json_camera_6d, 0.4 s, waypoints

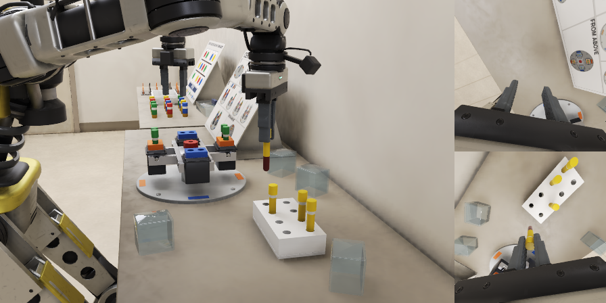R 74 -32 851, 1 96 28, -38 26 -89, 14. L -151 -171 1292, 0 96 28, 91 11 -39, 46. Base. Camera 367, 0 -96 -28
{"right": {"position": [0.074, -0.032, 0.851], "rotation": [0.925, 0.099, -0.366, -0.379, 0.262, -0.888], "gripper": 0.014}, "left": {"position": [-0.151, -0.171, 1.292], "rotation": [0.404, -0.251, 0.880, 0.915, 0.112, -0.388], "gripper": 0.046}, "base": [0.000, 0.000, 0.000]}

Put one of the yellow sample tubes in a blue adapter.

{"right": {"position": [-0.032, -0.079, 0.921], "rotation": [0.993, -0.032, 0.110, 0.115, 0.277, -0.954], "gripper": 0.000}, "left": {"position": [-0.151, -0.171, 1.292], "rotation": [0.404, -0.251, 0.880, 0.915, 0.112, -0.388], "gripper": 0.046}, "base": [0.000, 0.000, 0.000]}
